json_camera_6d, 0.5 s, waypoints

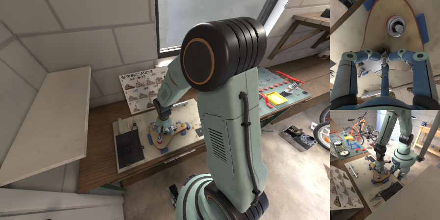R -3 133 708, 2 66 76, -77 -48 43, 21, tips 0 -19 133, 16 9 132, -16 9 132. Base. Head -22 51. Camera 709, 0 -63 -77
{"arm": {"position": [-0.003, 0.133, 0.708], "rotation": [-0.644, 0.586, -0.492, -0.765, -0.476, 0.433], "gripper": 0.021, "thumb": [0.000, -0.019, 0.133], "index": [0.016, 0.009, 0.132], "middle": [-0.016, 0.009, 0.132]}, "base": [0.000, 0.000, 0.000], "head": [-0.376, 0.886]}

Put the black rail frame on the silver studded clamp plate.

{"arm": {"position": [-0.040, 0.105, 0.664], "rotation": [-0.728, 0.529, -0.436, -0.685, -0.547, 0.481], "gripper": 0.049, "thumb": [0.000, -0.034, 0.136], "index": [0.033, 0.019, 0.139], "middle": [-0.033, 0.019, 0.139]}, "base": [0.000, 0.000, 0.000], "head": [-0.375, 0.886]}
